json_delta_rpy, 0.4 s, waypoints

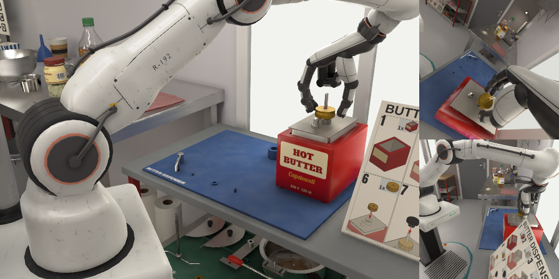R 678 221 218, 2 2 -100, -50 86 1, 55, tips 21 28 177, 34 104 178, 9 105 178, -14 57 94, -30 55 85. Base. Camera 69 -598 552, 32 86 -39, 94 -35 -3

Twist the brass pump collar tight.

{"arm": {"position": {"x": -0.2, "y": -0.3, "z": -0.8}, "rotation": {"roll": -0.2, "pitch": 0.4, "yaw": -0.2}, "grip": 0.36, "thumb": {"thumb_x": 0.0, "thumb_y": 4.5, "thumb_z": 0.0}, "index": {"index_x": 0.0, "index_y": -4.0, "index_z": 0.0}, "middle": {"middle_x": 0.0, "middle_y": -3.5, "middle_z": 0.0}, "ring": {"ring_x": -0.1, "ring_y": 0.1, "ring_z": 0.2}, "little": {"little_x": 0.3, "little_y": -0.1, "little_z": -0.1}}, "base": {"forward": 0.1, "left": -0.1, "turn_left": 0.0}}
